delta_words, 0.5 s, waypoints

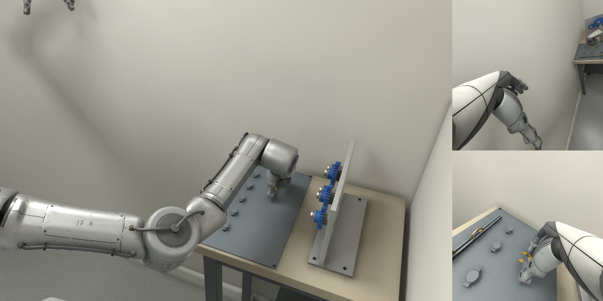R 140 748 847, -10 99 4, 40 0 92, 10, tips 17 33 122, 18 69 124, 7 49 69, -11 46 62. L -526 307 1158, 0 100 0, -87 0 -50, 104, tips 9 10 133, 25 -112 135, 6 -113 135, -11 -113 131. Base. Camera 758, 0 58 81, 100 0 0

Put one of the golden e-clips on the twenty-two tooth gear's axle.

R left 2 down 2 away 1 tipaway 1 cw 12 open 11t499493500i499507499m500499509r500498508 L right 0 tipaway 0t500500500 B500500500
